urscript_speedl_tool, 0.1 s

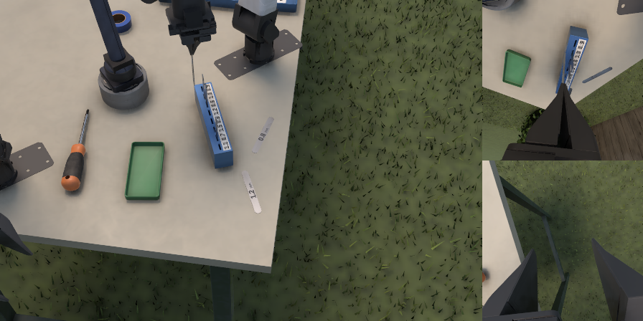R -342 855 436, 49 87 -10, -27 4 -96, 75. L -93 805 873, 6 96 -26, 97 0 25, 0. Camera 970, 0 80 60, 100 0 0

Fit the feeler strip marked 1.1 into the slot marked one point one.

speedl(in_tool([0.000, 0.000, 0.000, 0.00, 0.00, 0.00]), a=5) # right
rq_move(0) # right
speedl(in_tool([-0.157, -0.001, 0.035, -0.06, 0.04, -0.04]), a=5) # left
rq_move(255) # left
